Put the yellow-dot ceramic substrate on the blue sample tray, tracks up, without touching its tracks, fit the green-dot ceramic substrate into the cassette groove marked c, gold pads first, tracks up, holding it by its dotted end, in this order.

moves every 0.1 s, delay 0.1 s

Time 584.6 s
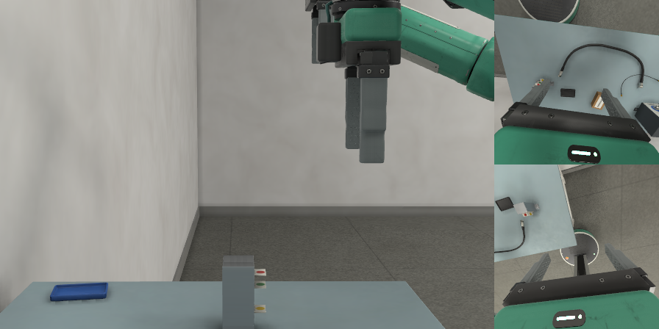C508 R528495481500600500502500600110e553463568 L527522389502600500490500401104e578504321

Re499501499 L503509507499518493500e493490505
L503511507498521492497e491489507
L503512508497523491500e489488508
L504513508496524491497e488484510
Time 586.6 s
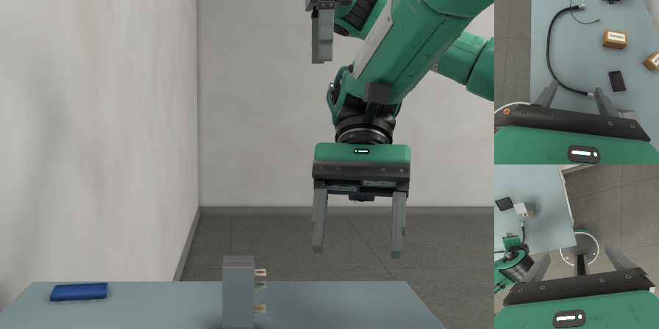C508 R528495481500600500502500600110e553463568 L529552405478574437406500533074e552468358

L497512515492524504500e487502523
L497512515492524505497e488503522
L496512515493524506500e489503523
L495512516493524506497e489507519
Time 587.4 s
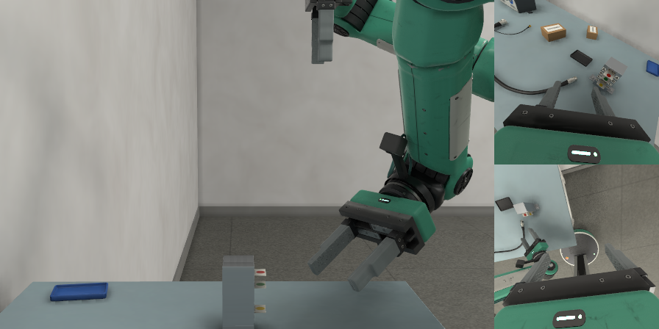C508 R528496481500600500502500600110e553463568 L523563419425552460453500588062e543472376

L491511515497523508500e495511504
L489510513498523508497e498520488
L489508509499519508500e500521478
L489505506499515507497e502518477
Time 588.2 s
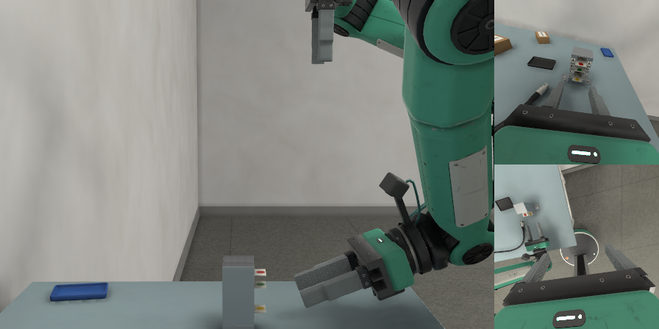C508 R528495481500600500502500600110e553463568 L516569426407536497496500600050e543484366

hold
L500499500500500500497
hold
L501499500500500500497
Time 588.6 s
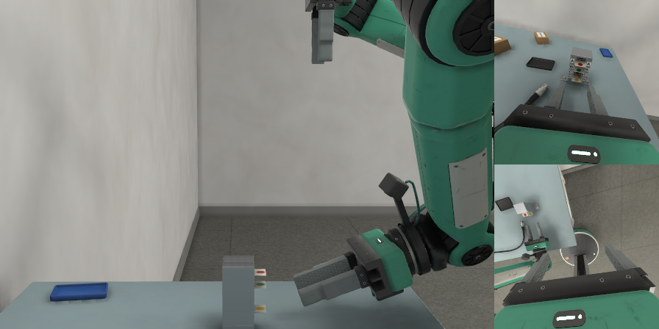C508 R528496481500600500502500600110e553463568 L515569426407536497497500600044e543484366

hold
L501499500500500500497
hold
L501499500500500500497
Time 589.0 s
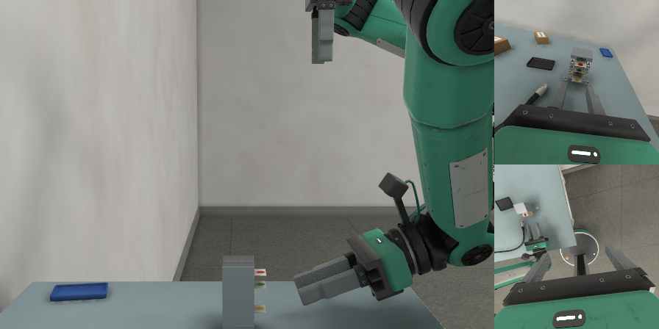C508 R528496481500600500502500600110e553463568 L515569426407536497497500600038e543484366

hold
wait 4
L502499501500500500497
hold
hold
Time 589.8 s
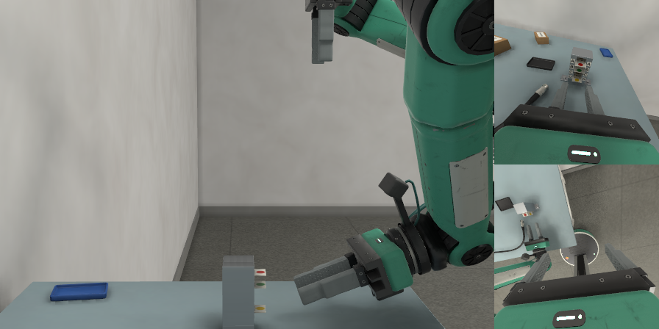C508 R528496481500600500502500600110e553463568 L515569426407536497497500600033e543484366

hold
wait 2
L497502500500501501500e501506495
L492506500e502512489
L487509499500501500500e504516485
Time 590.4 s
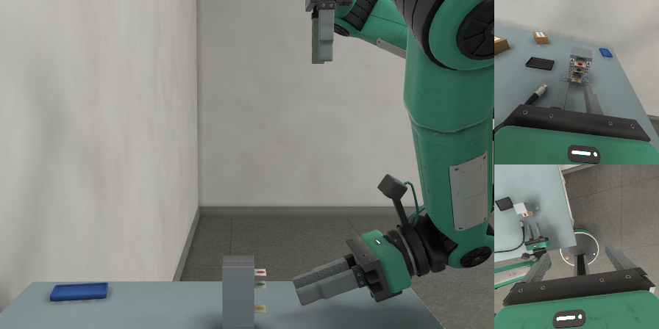C508 R528496481500600500502500600110e553463568 L514570426407536498497500600032e543485366

L484510499e504516485
L484507500500501500500e505516484
L486503500e506515484
L489501500500501500500e506512486
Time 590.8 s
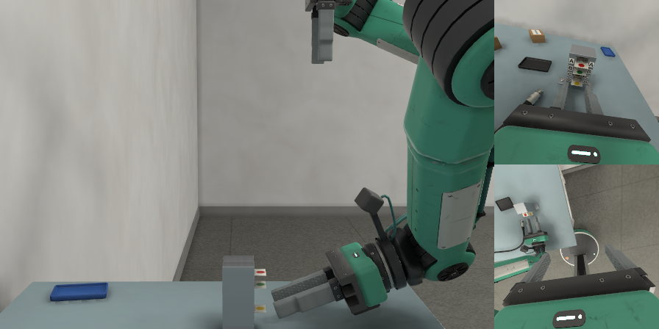C508 R528496481500600500502500600110e553463568 L507574426407536498498500600032e545492359

L490499500e505509490
L493499500e504508492
L496499500e503506494
Le502506497
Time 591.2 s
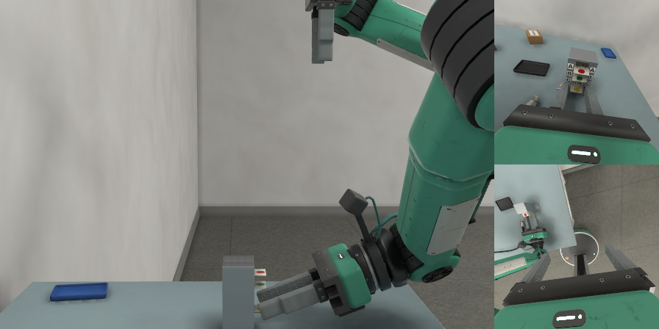C508 R528496481500600500502500600110e553463568 L503574426407536499499500600032e548497354

hold
hold
L501499501500500500497
hold
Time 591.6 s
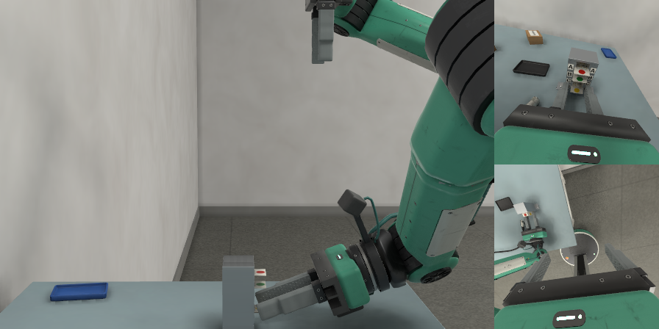C508 R528496481500600500502500600110e553463568 L503574426407536499499500600029e548497353

L501498500500500500497
hold
L501499500500500500497
hold
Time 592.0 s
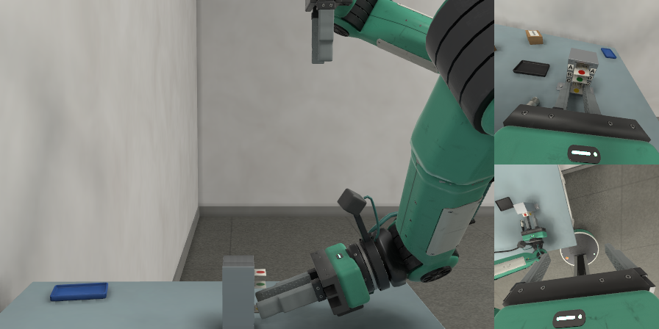C508 R528496481500600500502500600110e553463568 L503574426407536499499500600025e548497353

L501500500500500500497
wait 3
L506500500
L511499500e503509494
L517499500e506517489
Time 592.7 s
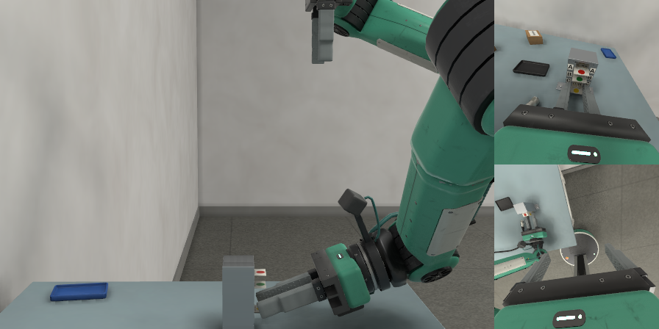C508 R528496481500600500502500600110e553463568 L504574426407536499499500600025e548499352

L520499500e507521489
L519499500e508522489
L519499501e508522489
L520499503e507523492
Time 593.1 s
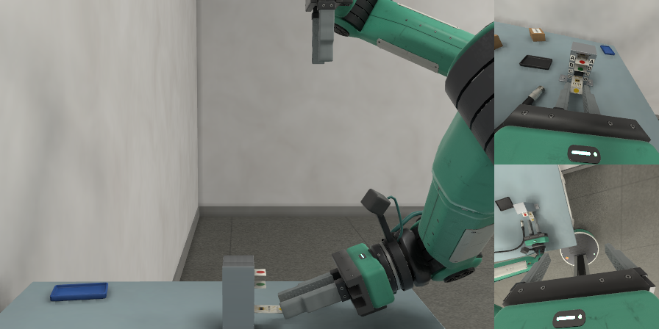C508 R528496481500600500502500600110e553463568 L511574426407536499499500600025e551506348

L518497508e504523497
L509493520500499499500e495520510
L498489531
R501500502 L484487537500498498500
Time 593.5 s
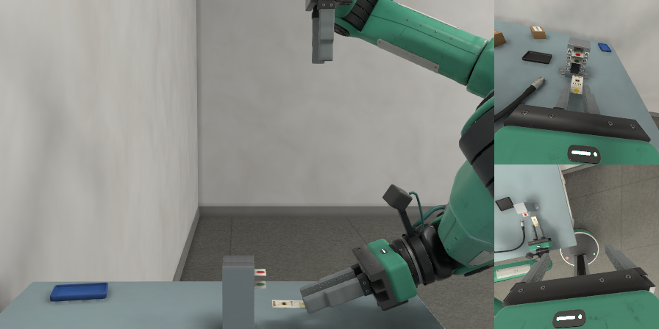C508 R528495481500600500502500600110e553463568 L517572430407537499499500600025e552515348

L473486537500498497500
L467486534500498497500
L463487529500499498500
L460488525500499498500
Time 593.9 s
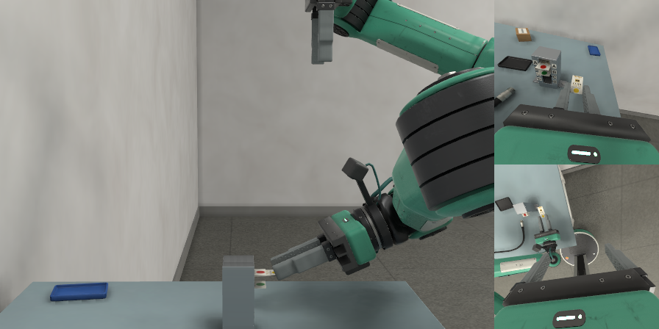C508 R528496481500600500502500600110e553463568 L504566448409541495495500600025e542513364

L457490522501498497500
L455491518501498497500e492491519
L454493515500498497500e493492518
L453496512500498497500e494496517
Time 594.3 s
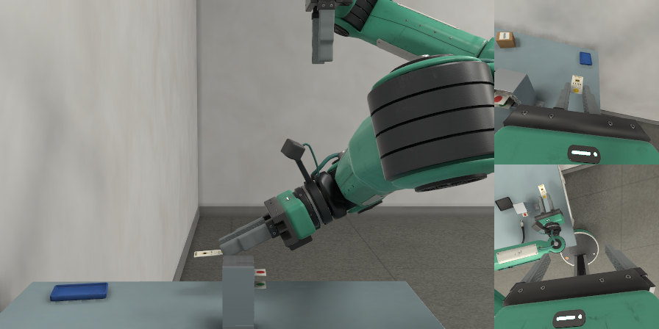C508 R528496481500600500502500600110e553463568 L485563457411545493492500600025e538510373

L453498509501498496500e494497518
L451501506501498496500
L452504503501498496500
L456509499501498496500
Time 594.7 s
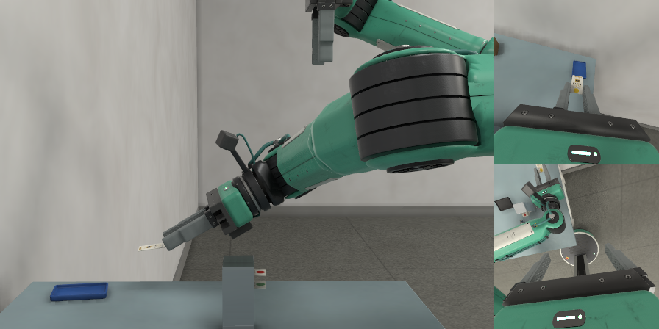C508 R528496481500600500502500600110e553463568 L466563461414550490489500599025e536509379

L461513495500498497500
L471516494500498497500
L481517494501498498500
L489514495501499499500
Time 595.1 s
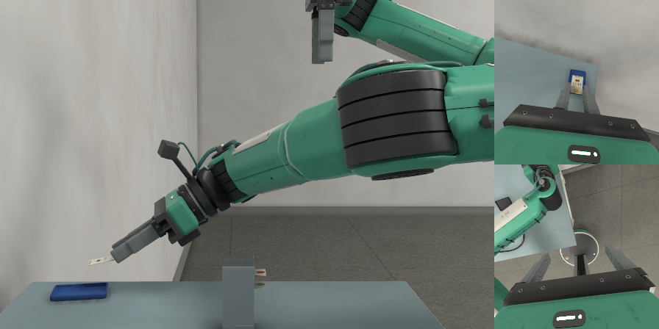C508 R528496481500600500502500600110e553463568 L449568460417555487485500599025e535513387

L494509497500500499500
L499504498
hold
L501499499
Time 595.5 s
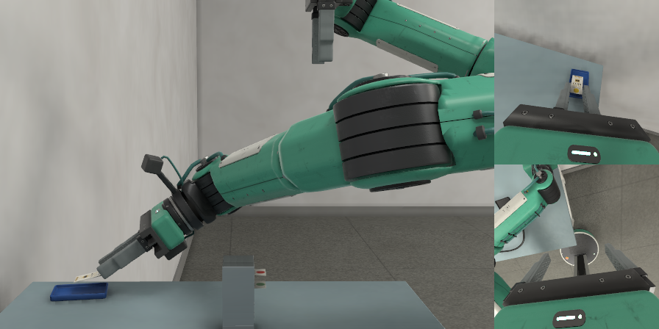C508 R528496481500600500502500600110e553463568 L445573459419557487484500599025e535515388

hold
hold
L501499500
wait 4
L497500501
L493502502500499499500
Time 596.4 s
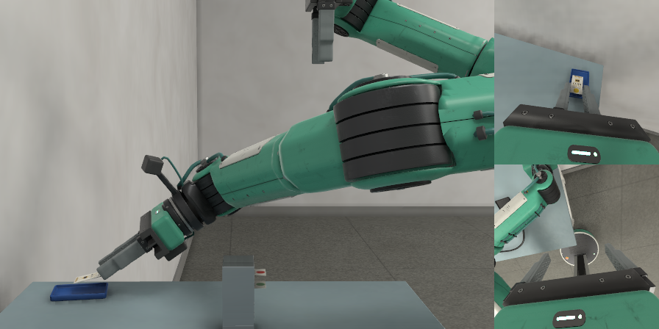C508 R528496481500600500502500600110e553463568 L445573459418556487484500599025e535515389

L491505502
L491506502500499499500
L494507501
L497507501
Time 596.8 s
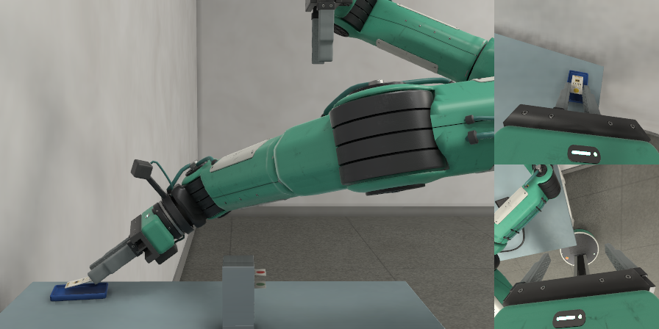C508 R528496481500600500502500600110e553463568 L441575460420558486483500599025e535517392

L500505500
L501503500500500500509
hold
hold
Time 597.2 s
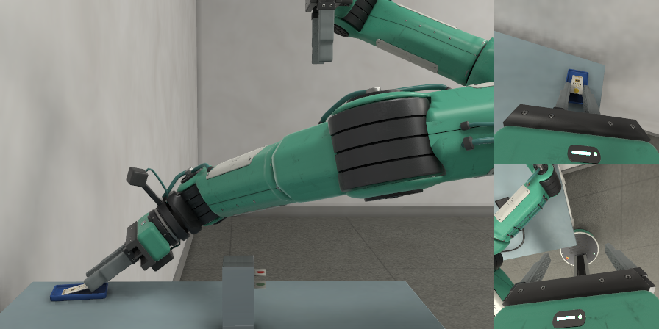C508 R528496481500600500502500600110e553463568 L440578460420558486483500598033e535519394

hold
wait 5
L501498499
hold
hold
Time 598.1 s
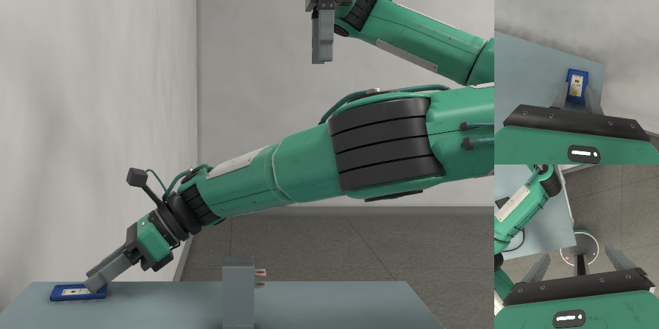C508 R528496481500600500502500600110e553463568 L440578460420558486483500598034e535519394

hold
L502494499
L503487499500500501500
L506477496500501502500e499487492
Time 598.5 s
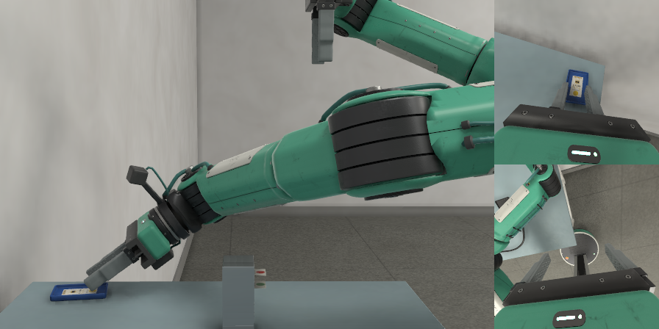C508 R528496481500600500502500600110e553463568 L440576460419557486483500598034e535517393

L511470493500502503500e500482484
L518464489500502504500
L526463486499502504500
L533464483499502505500
